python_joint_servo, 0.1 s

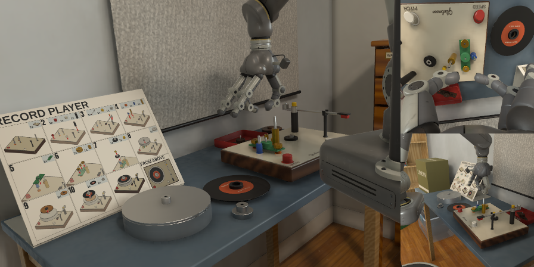R joints 19 15 36 113 -25 64 -102, 514 110 172, 0 4 -100, -26 96 4, 30, tips 0 -28 157, 30 124 157, 0 25 160, -30 124 157. Torso joints 630. Base. Camera -485 604 390, 93 -28 -24, -31 -95 -9
arm.servo_j([0.337, 0.262, 0.626, 1.973, -0.443, 1.115, -1.787])
arm.gripper.move(0.030)
arm.move_thumb(0.000, -0.028, 0.157)
arm.move_index(0.030, 0.124, 0.157)
arm.move_middle(0.000, 0.025, 0.160)
arm.move_ring(-0.030, 0.124, 0.157)
torso.move(0.630)
base.move(0.000, 0.000, 0.000)

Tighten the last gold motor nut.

arm.servo_j([0.377, 0.235, 0.652, 2.028, -0.423, 1.098, -1.946])
arm.move_thumb(0.000, -0.028, 0.158)
arm.move_index(0.030, 0.124, 0.158)
arm.move_middle(0.000, 0.026, 0.160)
arm.move_ring(-0.030, 0.125, 0.157)
